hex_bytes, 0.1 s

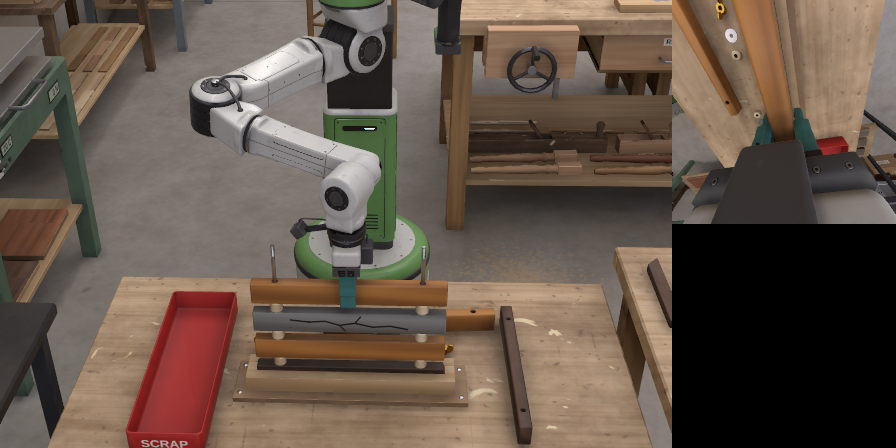R 0 1008 1376, 0 100 0, -6 0 -100, 28. Base. Camera 1967, -1 53 85, 100 2 0

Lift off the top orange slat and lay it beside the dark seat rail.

8008017C6800800800FFF800800800
